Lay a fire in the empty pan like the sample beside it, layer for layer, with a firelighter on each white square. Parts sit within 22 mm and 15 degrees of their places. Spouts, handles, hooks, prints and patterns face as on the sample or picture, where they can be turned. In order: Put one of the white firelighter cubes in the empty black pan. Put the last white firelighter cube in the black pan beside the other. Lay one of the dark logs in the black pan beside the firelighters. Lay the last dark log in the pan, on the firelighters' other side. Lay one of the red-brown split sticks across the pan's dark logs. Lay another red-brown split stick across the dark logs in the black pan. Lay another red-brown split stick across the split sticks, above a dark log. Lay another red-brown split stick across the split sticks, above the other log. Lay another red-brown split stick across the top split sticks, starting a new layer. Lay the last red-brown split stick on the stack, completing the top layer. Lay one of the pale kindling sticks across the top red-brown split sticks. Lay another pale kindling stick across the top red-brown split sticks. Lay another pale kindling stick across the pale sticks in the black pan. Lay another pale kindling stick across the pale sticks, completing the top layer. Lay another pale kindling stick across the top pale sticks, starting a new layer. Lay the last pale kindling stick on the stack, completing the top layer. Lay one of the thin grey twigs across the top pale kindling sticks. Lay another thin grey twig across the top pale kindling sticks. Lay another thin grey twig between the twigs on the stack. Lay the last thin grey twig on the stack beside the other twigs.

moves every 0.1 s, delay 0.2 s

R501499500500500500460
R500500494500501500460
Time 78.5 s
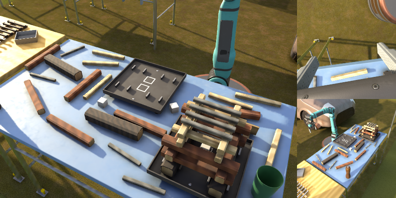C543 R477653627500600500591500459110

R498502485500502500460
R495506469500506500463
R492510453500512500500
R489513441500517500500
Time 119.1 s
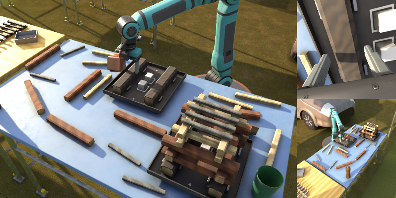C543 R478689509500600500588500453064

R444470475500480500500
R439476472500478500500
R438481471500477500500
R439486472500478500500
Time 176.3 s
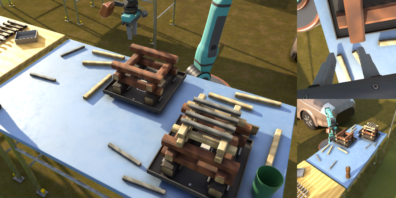C543 R478663542501600500457501410041

R455531540501497501500
R455533539
R457535538501498501500
R459538536501498500500
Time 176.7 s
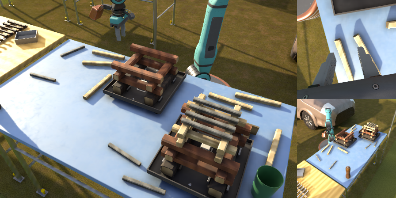C543 R462672556501600500460500408041

R462541533500497500500
R468545528
R476546522500498501500
R486540514
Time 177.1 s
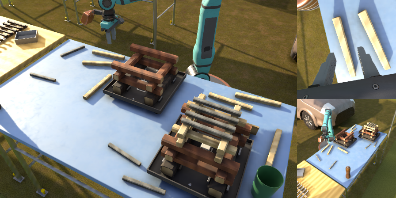C543 R448685568501600500462500407041

R493530507501499501500
R498517503
hold
hold
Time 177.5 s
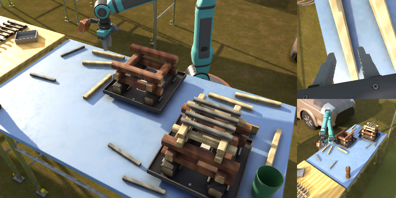C543 R441699573501600500464500407041

hold
hold
R502506500
R502514499
R502521499
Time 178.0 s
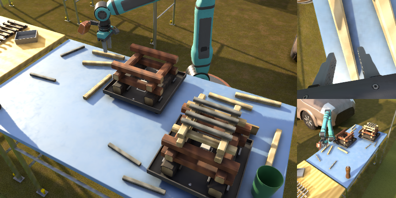C543 R441701574500600501464501407041

R501523500
R502519500
R501513500
R501506500
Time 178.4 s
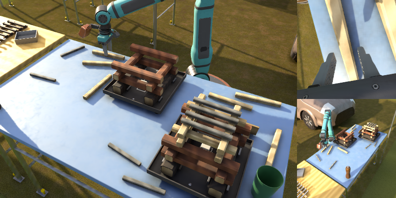C543 R441707573500600501464501407041

hold
hold
R501499501500500500460
R501499501500500500460
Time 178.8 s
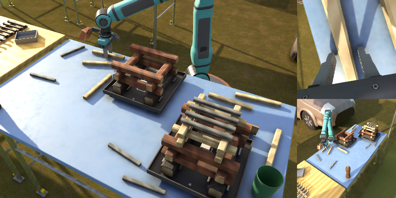C543 R441711573500600501464501407041

R501499501500500500460
hold
R501497500
R502489500500498500500
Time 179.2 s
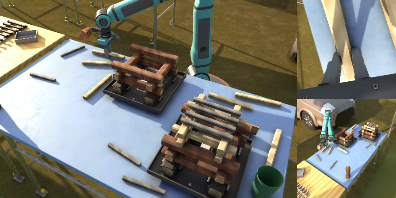C543 R441711573500600501464501407021

R502477499500496500500
R503461498500491500500
R504449495500485500500
R507442491500480500500
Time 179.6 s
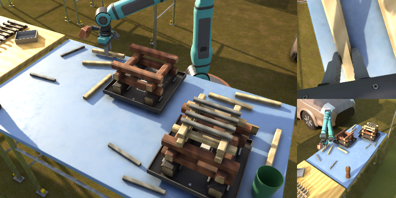C543 R441707573501600501467501406021

R511441485499477500500
R515444479499477500500
R519449473499477500500
R523454467500477500500
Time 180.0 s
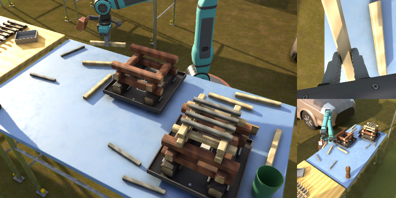C543 R443688570500600501489501401021

R526459462500476500500
R528465458500476500500
R529468456499476500500
R530472455499476500500
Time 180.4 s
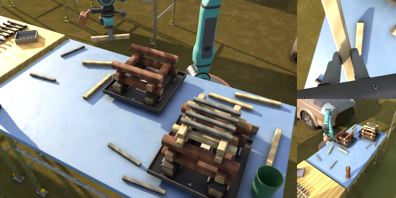C543 R450673558500600501517501402021

R531475454499477500500
R532478452499477500500
R533480451499477499500
R533482451499476499500
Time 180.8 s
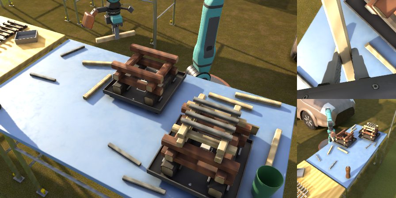C543 R460664543499600501544501410021

R532484450500476499500
R533486450500476500500
R533489450499477500500
R532496452499478500500
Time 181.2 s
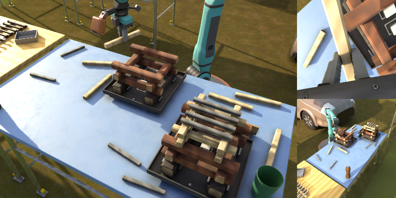C543 R471658526500600501568501426021

R529504457499480499500
R521512469499484499500
R513516482499489499500
R506513492499494500500
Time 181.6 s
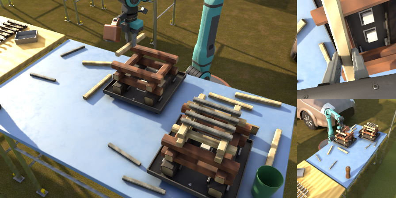C543 R481657510499600501584501446021

hold
hold
R501500501500500500500
hold
